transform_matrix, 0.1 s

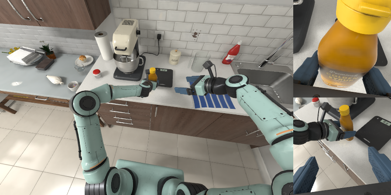R 431 -120 274, 48 65 -59, 81 -59 0, 94. L 592 53 103, 84 -13 -53, -15 -99 0, 74. Camera 27 11 700, 57 8 -82, 15 -99 0
right matrix: 0.349 0.806 0.477 0.431 0.475 -0.591 0.652 -0.120 0.808 -0.001 -0.589 0.274; gripper: 0.094
left matrix: 0.528 -0.152 0.835 0.592 -0.082 -0.988 -0.127 0.053 0.845 -0.001 -0.535 0.103; gripper: 0.074

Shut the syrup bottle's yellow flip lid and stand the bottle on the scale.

right matrix: 0.349 0.807 0.477 0.431 0.475 -0.591 0.652 -0.119 0.808 -0.001 -0.589 0.274
left matrix: 0.522 -0.178 0.834 0.616 -0.097 -0.984 -0.149 0.038 0.848 -0.003 -0.531 0.104; gripper: 0.068
